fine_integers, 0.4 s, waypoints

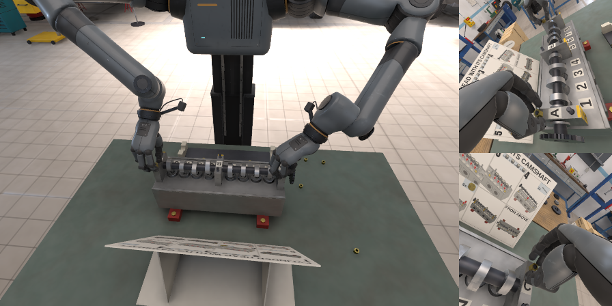R 448 -194 194, 1 0 -100, 99 -16 1, 19, tips 17 29 124, 25 65 124, 6 64 124, -13 40 67. L 447 195 194, -1 0 -100, -45 89 1, 18, tips 17 -30 123, 25 -64 124, 6 -64 125, -13 -40 66. Base. Camera 912 87 704, -72 -8 -69, -9 100 -2
44824,-19368,19424,23865,20394,127,1885,1661,2890,12351,2511,6451,12431,560,6399,12398,-1312,4042,6679,44748,19503,19373,7197,-30469,-91,1811,1703,-2975,12345,2510,-6447,12447,560,-6425,12488,-1310,-4011,6630,0,0,0

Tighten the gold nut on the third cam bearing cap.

44925,-19496,19402,22992,21399,138,1876,1653,2903,12350,2467,6492,12431,560,6405,12395,-1330,4036,6626,44777,19386,19355,8552,-30204,-33,1833,1689,-2993,12346,2501,-6473,12425,560,-6344,12488,-1322,-4010,6619,-8,0,-4
